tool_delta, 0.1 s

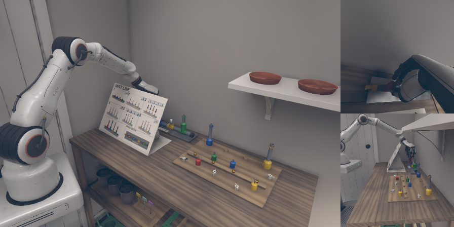R -126 531 1256, 0 100 -1, 89 0 46, 22, tips 21 43 176, 34 87 178, 9 87 177, -15 61 84, -31 59 76. Base. Camera 639, 1 41 91, 100 -2 0

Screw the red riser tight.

R500499499500502467501t500501501i500502500m500501500r501495506l501497506 B500500500
